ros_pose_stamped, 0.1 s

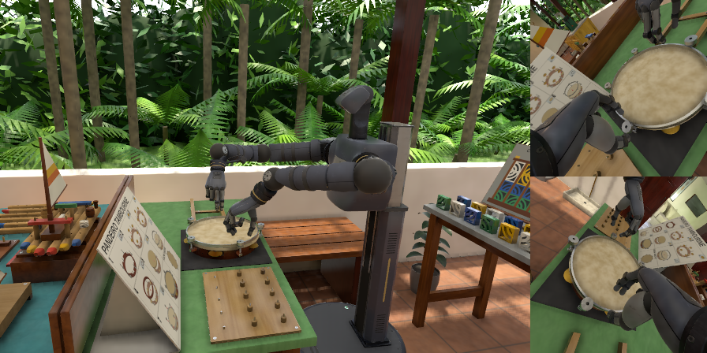R 590 -23 102, 1 0 -100, 11 99 0, 38, tips 15 20 124, 23 73 125, 6 73 125, -10 40 66, -22 39 59. L 529 229 99, 0 0 -100, -94 34 0, 38, tips 15 -20 124, 24 -73 125, 6 -73 125, -10 -41 66, -22 -40 59. Base. Camera 652 1300 581, -17 -95 -26, -99 17 4
right_pose: {position: {x: 0.5896, y: -0.0227, z: 0.1022}, orientation: {x: 0.055, y: 0.998, z: 0.000, w: 0.004}}
right_gripper: {position: 0.0380}
right_thumb: {thumb_x: 0.0146, thumb_y: 0.0203, thumb_z: 0.1243}
right_index: {index_x: 0.0233, index_y: 0.0734, index_z: 0.1251}
right_middle: {middle_x: 0.0064, middle_y: 0.0732, middle_z: 0.1249}
right_ring: {ring_x: -0.0100, ring_y: 0.0399, ring_z: 0.0657}
right_little: {little_x: -0.0217, little_y: 0.0391, little_z: 0.0594}
left_pose: {position: {x: 0.5291, y: 0.2287, z: 0.0992}, orientation: {x: 0.574, y: -0.819, z: 0.001, w: 0.002}}
left_gripper: {position: 0.0379}
left_thumb: {thumb_x: 0.0147, thumb_y: -0.0202, thumb_z: 0.1243}
left_index: {index_x: 0.0238, index_y: -0.0729, index_z: 0.1252}
left_middle: {middle_x: 0.0061, middle_y: -0.0734, middle_z: 0.1248}
left_ring: {ring_x: -0.0097, ring_y: -0.0405, ring_z: 0.0656}
left_little: {little_x: -0.0216, little_y: -0.0395, little_z: 0.0593}
base: {forward: 0.0000, left: 0.0000, turn_left: 0.000}

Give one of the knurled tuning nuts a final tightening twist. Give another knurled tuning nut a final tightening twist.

right_pose: {position: {x: 0.5632, y: -0.0335, z: 0.1010}, orientation: {x: -0.084, y: 0.996, z: 0.001, w: 0.000}}
right_gripper: {position: 0.0383}
right_thumb: {thumb_x: 0.0148, thumb_y: 0.0201, thumb_z: 0.1243}
right_middle: {middle_x: 0.0064, middle_y: 0.0733, middle_z: 0.1249}
right_ring: {ring_x: -0.0101, ring_y: 0.0405, ring_z: 0.0652}
right_little: {little_x: -0.0215, little_y: 0.0392, little_z: 0.0595}
left_pose: {position: {x: 0.5318, y: 0.2326, z: 0.0920}, orientation: {x: 0.577, y: -0.817, z: 0.001, w: 0.002}}
left_gripper: {position: 0.0381}
left_thumb: {thumb_x: 0.0145, thumb_y: -0.0204, thumb_z: 0.1243}
left_middle: {middle_x: 0.0061, middle_y: -0.0735, middle_z: 0.1248}
left_ring: {ring_x: -0.0098, ring_y: -0.0402, ring_z: 0.0650}
left_little: {little_x: -0.0213, little_y: -0.0394, little_z: 0.0586}
